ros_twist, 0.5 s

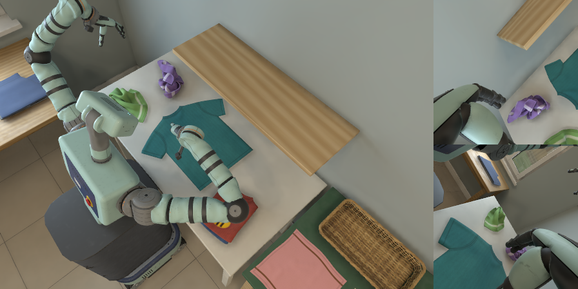R 385 -53 226, 21 13 -97, -5 99 13, 81, tips 13 -10 103, 18 89 104, 3 90 105. L 384 359 459, -10 0 -99, -99 0 10, 81, tips 13 10 103, 18 -89 104, 3 -89 105. Base. Camera 66 -651 1276, 34 39 -86, 76 -65 0

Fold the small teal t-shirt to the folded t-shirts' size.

right_twist: {linear: {x: -0.065, y: -0.054, z: -0.045}, angular: {x: -0.23, y: 0.36, z: -0.04}}
right_gripper: {position: 0.081}
right_thumb: {thumb_x: 0.000, thumb_y: 0.000, thumb_z: 0.000}
right_index: {index_x: 0.000, index_y: 0.000, index_z: 0.000}
right_middle: {middle_x: 0.000, middle_y: 0.000, middle_z: 0.000}
left_twist: {linear: {x: 0.000, y: 0.000, z: 0.000}, angular: {x: 0.00, y: 0.00, z: 0.00}}
left_gripper: {position: 0.081}
left_thumb: {thumb_x: 0.000, thumb_y: 0.000, thumb_z: 0.000}
left_index: {index_x: 0.000, index_y: 0.000, index_z: 0.000}
left_middle: {middle_x: 0.000, middle_y: 0.000, middle_z: 0.000}
cmd_vel: {linear: {x: 0.000, y: 0.000}, angular: {z: 0.000}}
